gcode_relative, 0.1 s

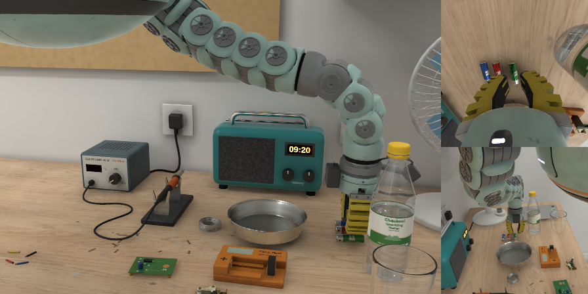R 260 -403 45, 9 3 -100, -99 -13 -9, 21. Camera -524 -324 393, 94 20 -27, 21 -98 0

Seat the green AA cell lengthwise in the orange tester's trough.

G91 G1 X0.2 Y0.1 Z-5.9 A0.1 B-1.1 C0.0 S19.6
